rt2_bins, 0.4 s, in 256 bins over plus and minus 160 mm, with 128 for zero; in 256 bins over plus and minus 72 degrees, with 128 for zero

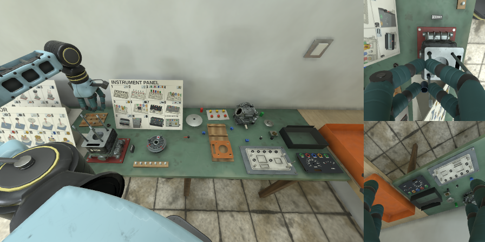R 419 -340 1138, 34 0 -94, 0 100 0, 112, tips 19 -66 131, 19 66 131, -19 66 131, -19 -66 131. L 291 565 1068, 0 1 -100, -86 -51 -1, 0, tips 19 7 131, 19 -6 131, -19 -12 131, -19 12 131. Base. Head 31 49. Camera 118 41 1461, 56 34 -75, 52 -85 0

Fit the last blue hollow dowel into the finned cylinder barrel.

0 128 128 128 128 128 128 0 128 128 128 128 128 128 128 128 128 128 128 128 124 123 127 128 128 128 255 128 128 128 128 128 128 128 128 128 128 128 128 128 128 128 128 128
